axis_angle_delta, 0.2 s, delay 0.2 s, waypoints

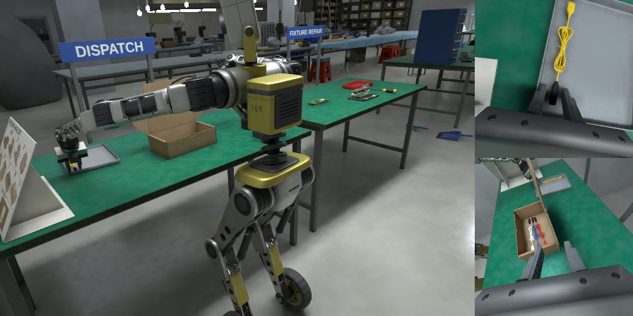R 577 -215 231, 12 76 -64, 99 -16 0, 40. L 622 481 19, 47 -7 -88, -14 -99 0, 30. Base. Camera -732 778 552, 68 -61 -40, -68 -73 -4

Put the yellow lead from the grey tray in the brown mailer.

right position: 0.0 0.1 0.0; rotation: -0.60 0.12 -0.79 0.3
left position: 0.0 0.0 -0.4; rotation: 0.10 0.74 -0.67 0.2; gripper: 0.7
base: 0.0 0.0 -0.1
